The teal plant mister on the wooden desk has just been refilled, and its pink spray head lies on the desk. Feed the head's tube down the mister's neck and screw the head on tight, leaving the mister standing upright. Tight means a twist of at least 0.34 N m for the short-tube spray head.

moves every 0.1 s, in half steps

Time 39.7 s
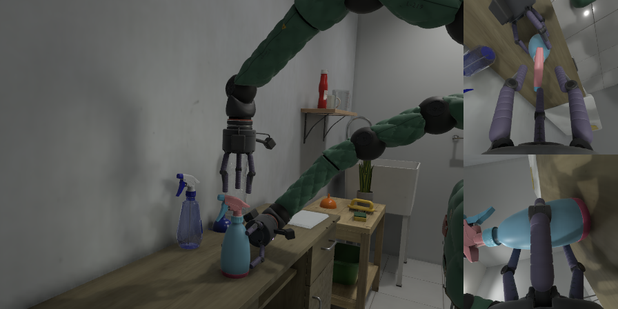C505 R510582464451514414470590532091e602513502 L506542462500600500589500454053e561436409

L503524498500404500500
L503540498500434500500
L502548499500464500500
L503546500
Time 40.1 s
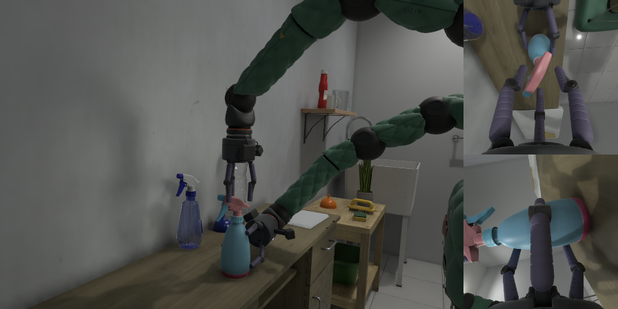C505 R510582464451514414471590532091e602513502 L506548462500600500599500490053e559439410

L503534500
L503518500500500500460
L502506499501500502460
L502500499500500500460
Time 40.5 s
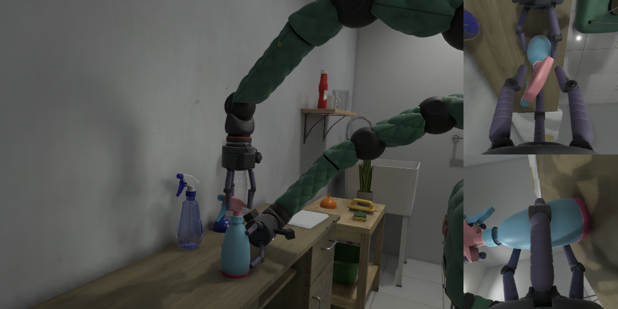C505 R510582464451514414470590532091e602513502 L506552462500600500600500491053e558442411

hold
L503496500500500500500
L503496500500500500463
hold
